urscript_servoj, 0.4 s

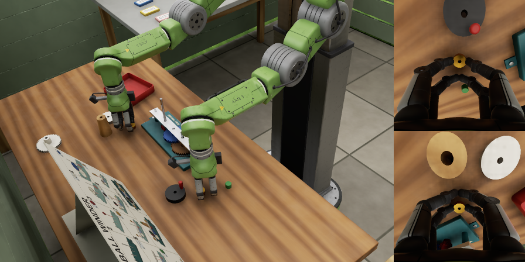R joints -4 8 46 37 143 113 -91, 570 -161 868, -1 0 -100, -53 -85 0, 0, tips 18 -8 143, 18 5 142, -18 17 146, -18 -18 146. L joints 5 -6 55 46 40 -118 93, 521 239 868, -1 -1 -100, -52 -85 1, 19, tips 18 17 146, 18 -17 146, -18 -6 143, -18 5 143. Torso joints 793. Base. Camera 907 908 1780, -37 -65 -67, -82 57 -10
servoj([-0.0738, 0.1471, 0.8096, 0.6539, 2.4961, 1.9724, -1.5897]) # right
rq_move(255) # right
set_thumb([0.018, -0.008, 0.143]) # right
set_index([0.018, 0.005, 0.142]) # right
set_middle([-0.018, 0.017, 0.146]) # right
set_ring([-0.018, -0.018, 0.146]) # right
servoj([0.0953, -0.0994, 0.9654, 0.7952, 0.6956, -2.0544, 1.6174]) # left
rq_move(217) # left
set_thumb([0.018, 0.017, 0.146]) # left
set_index([0.018, -0.017, 0.146]) # left
set_middle([-0.018, -0.006, 0.143]) # left
set_ring([-0.018, 0.005, 0.143]) # left
set_torso([0.793])
set_base([0.000, 0.000, 0.0000])

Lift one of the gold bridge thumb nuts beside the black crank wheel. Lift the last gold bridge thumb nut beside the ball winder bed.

servoj([-0.0735, 0.1469, 0.8026, 0.6558, 2.5030, 1.9594, -1.5902]) # right
rq_move(201) # right
set_thumb([0.018, -0.022, 0.146]) # right
set_index([0.018, 0.022, 0.147]) # right
set_middle([-0.018, 0.023, 0.147]) # right
set_ring([-0.018, -0.022, 0.147]) # right
servoj([0.0925, -0.1007, 0.9558, 0.7992, 0.6841, -2.0354, 1.6119]) # left
rq_move(213) # left
set_thumb([0.018, 0.018, 0.146]) # left
set_index([0.018, -0.019, 0.146]) # left
set_middle([-0.018, -0.008, 0.143]) # left
set_ring([-0.018, 0.007, 0.143]) # left
